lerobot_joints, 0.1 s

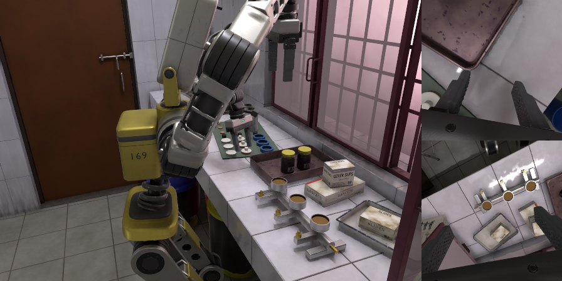R joints 160 31 -111 83 -33 115 -125, 303 -157 1324, 0 0 -100, 0 100 0, 110. L joints 87 91 -92 137 -91 72 -11, 308 285 924, 14 -21 -97, -83 -55 0, 57. Torso joints 394. Base. Camera 40 -963 1506, 10 91 -40, 99 -12 -4
{"right_j1.pos": 160.0, "right_j2.pos": 30.6, "right_j3.pos": -110.5, "right_j4.pos": 83.0, "right_j5.pos": -32.6, "right_j6.pos": 115.1, "right_j7.pos": -125.4, "right_grip.pos": 100, "left_j1.pos": 86.5, "left_j2.pos": 91.2, "left_j3.pos": -91.9, "left_j4.pos": 136.7, "left_j5.pos": -90.8, "left_j6.pos": 71.8, "left_j7.pos": -11.3, "left_grip.pos": 52, "t1.pos": 394.0, "forward.pos": 0.0, "left.pos": 0.0, "turn_left.pos": 0.0}

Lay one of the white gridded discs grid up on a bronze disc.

{"right_j1.pos": 160.0, "right_j2.pos": 30.5, "right_j3.pos": -110.5, "right_j4.pos": 82.7, "right_j5.pos": -32.6, "right_j6.pos": 115.3, "right_j7.pos": -125.5, "right_grip.pos": 100, "left_j1.pos": 85.8, "left_j2.pos": 101.0, "left_j3.pos": -92.1, "left_j4.pos": 132.9, "left_j5.pos": -87.4, "left_j6.pos": 71.8, "left_j7.pos": -25.6, "left_grip.pos": 52, "t1.pos": 393.2, "forward.pos": 0.0, "left.pos": 0.0, "turn_left.pos": 0.0}
